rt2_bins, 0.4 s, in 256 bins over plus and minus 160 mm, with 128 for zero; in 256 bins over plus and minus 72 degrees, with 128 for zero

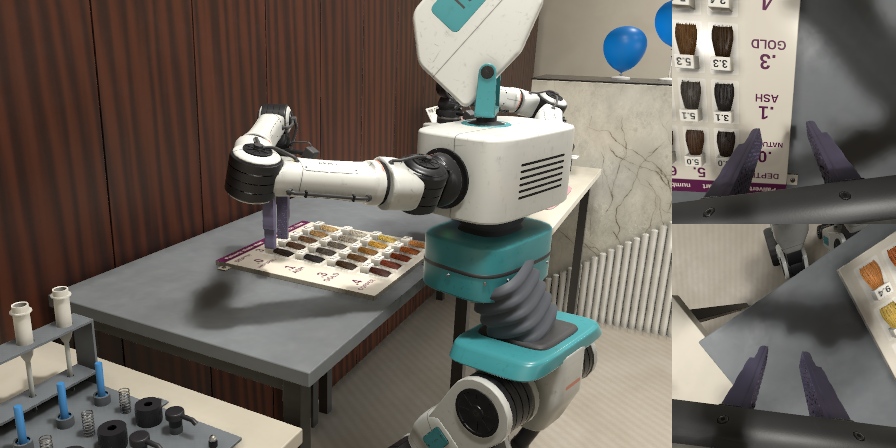R 339 -241 122, 0 0 -100, 42 91 0, 43. L 376 311 84, 1 0 -100, -48 88 0, 60. Base. Camera -677 1161 524, 68 -67 -29, -70 -72 1

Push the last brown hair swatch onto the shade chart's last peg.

0 128 128 128 128 128 128 169 83 173 151 128 127 138 135 128 128 128
